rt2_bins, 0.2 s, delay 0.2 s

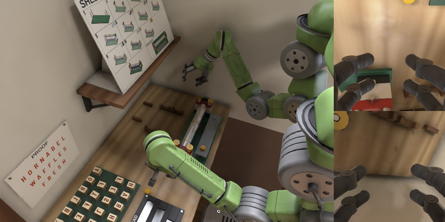R 468 -377 985, 44 2 -90, 86 30 43, 53, tips 19 -35 146, 18 34 147, -18 35 146, -18 -35 147. L 420 96 921, 8 -33 -94, 99 -4 9, 37, tips 19 27 146, 18 -27 146, -18 -27 146, -18 27 147. Base. Camera 253 525 1678, 25 -66 -71, -93 -37 2

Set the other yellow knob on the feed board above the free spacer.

0 128 128 128 128 128 128 146 128 128 128 128 128 128 128 128 128 128 128 128 137 146 115 123 136 154 183 128 128 128 128 128 128 128 129 128 128 127 128 128 128 128
